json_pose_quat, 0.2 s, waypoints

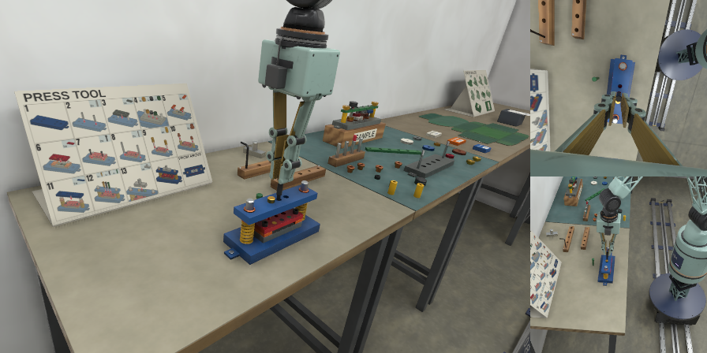R 676 9 1016, 1 -1 -100, -90 44 -1, 13. Base. Camera 491 623 1292, 31 -85 -42, -92 -38 10
{"arm": {"position": [0.676, 0.009, 1.016], "rotation": [0.002, -0.530, 0.848, -0.006], "gripper": 0.013}, "base": [0.000, 0.000, 0.000]}

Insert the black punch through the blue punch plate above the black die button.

{"arm": {"position": [0.676, 0.009, 1.008], "rotation": [0.002, -0.532, 0.847, -0.001], "gripper": 0.008}}
